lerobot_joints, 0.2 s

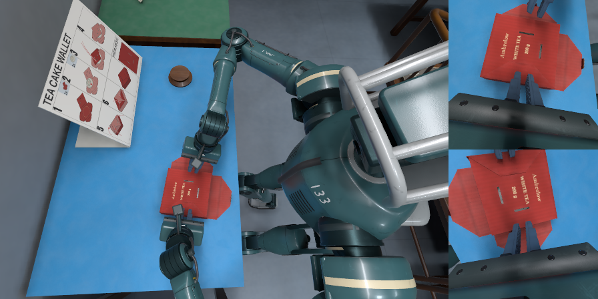R joints 77 45 -86 127 -115 72 -3, 398 -78 62, 28 30 -91, 96 -10 26, 11. L joints 78 49 -91 112 -82 51 -42, 414 64 49, 1 -60 -80, -99 11 -10, 12. Torso joints 325. Base. Camera 346 161 798, -6 -39 -92, -100 -1 7
{"right_j1.pos": 76.7, "right_j2.pos": 45.1, "right_j3.pos": -85.9, "right_j4.pos": 127.1, "right_j5.pos": -114.8, "right_j6.pos": 71.6, "right_j7.pos": -2.7, "right_grip.pos": 10, "left_j1.pos": 77.6, "left_j2.pos": 48.7, "left_j3.pos": -91.0, "left_j4.pos": 112.0, "left_j5.pos": -82.2, "left_j6.pos": 50.7, "left_j7.pos": -42.2, "left_grip.pos": 10, "t1.pos": 324.7, "forward.pos": 0.0, "left.pos": 0.0, "turn_left.pos": 0.0}

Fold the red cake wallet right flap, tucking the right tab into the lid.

{"right_j1.pos": 75.6, "right_j2.pos": 44.6, "right_j3.pos": -86.1, "right_j4.pos": 126.1, "right_j5.pos": -115.3, "right_j6.pos": 70.0, "right_j7.pos": -3.4, "right_grip.pos": 10, "left_j1.pos": 77.2, "left_j2.pos": 48.4, "left_j3.pos": -91.7, "left_j4.pos": 111.7, "left_j5.pos": -83.3, "left_j6.pos": 50.6, "left_j7.pos": -42.0, "left_grip.pos": 10, "t1.pos": 324.2, "forward.pos": 0.0, "left.pos": 0.0, "turn_left.pos": 0.0}
